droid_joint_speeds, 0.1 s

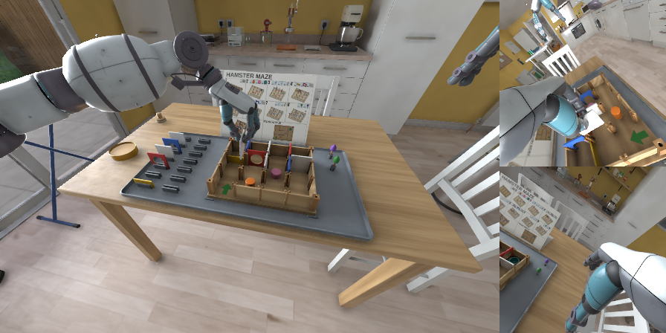R joints 127 67 -56 113 -102 95 -138, 693 -351 367, 0 0 -100, 100 0 0, 119, tips 21 -14 152, 30 130 154, 6 130 155. L joints 124 53 -80 101 117 -68 -43, 720 140 176, 0 -7 -100, -4 100 -7, 0, tips 22 -49 152, 29 -69 154, 6 -69 154. Torso joints 271. Base. Head 12 42. Camera 263 17 476, 73 15 -67, 21 -98 0

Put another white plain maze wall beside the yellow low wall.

[-0.01, 0.01, 0.00, -0.01, 0.00, -0.01, -0.01, 0.00, 0.000, 0.000, 0.000, 0.000, 0.000, 0.000, 0.000, 0.000, 0.000, 0.00, -0.02, 0.00, 0.01, -0.02, 0.01, 0.03, 1.00, 0.000, 0.000, 0.000, 0.000, 0.000, 0.000, 0.000, 0.000, 0.000, 0.000, 0.000, 0.000, 0.00, 0.00, 0.00]
